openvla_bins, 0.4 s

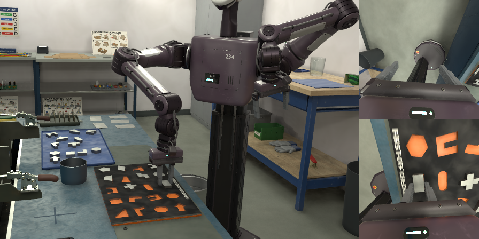R -52 221 1487, -4 97 26, -94 5 -35, 28. L 335 -33 1510, 12 88 45, -92 27 -28, 110. Base. Camera 621, 4 -97 -26

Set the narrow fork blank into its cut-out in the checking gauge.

128 128 128 128 128 128 96 128 128 128 128 128 128 255 128 128 128
